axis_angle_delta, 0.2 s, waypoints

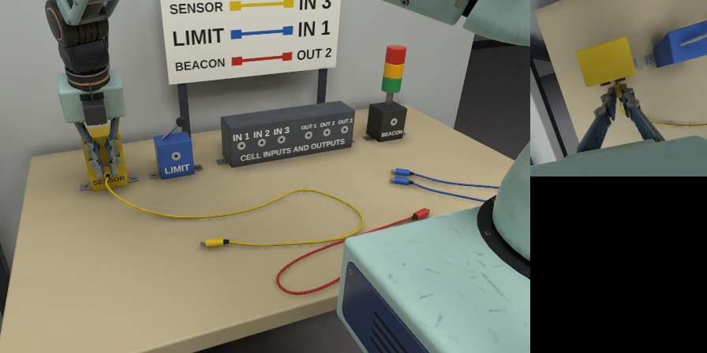R 661 330 867, 25 0 -97, 0 -100 0, 13. Base. Camera -132 315 1250, 82 -31 -48, -36 -93 0

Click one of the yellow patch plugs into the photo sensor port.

position: 0.8 0.0 -0.1; rotation: 0.43 -0.90 -0.01 0.7; gripper: 0.0
base: 0.0 0.0 0.0
